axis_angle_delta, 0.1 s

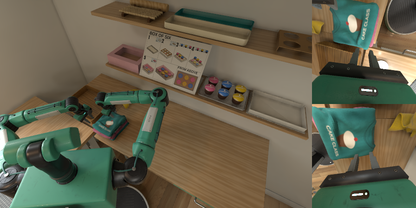R 570 -68 178, 19 -13 -97, 88 -41 23, 33. L 525 91 187, 14 -19 -97, -81 54 -22, 30. Base. Camera -168 -319 1091, 66 -6 -75, -9 -100 0

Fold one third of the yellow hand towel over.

right position: 4.6 -1.9 -0.5; rotation: -0.23 -0.04 0.97 3.0
left position: 0.0 0.0 0.0; rotation: 0.87 -0.50 -0.06 0.1
base: 0.0 0.0 0.0
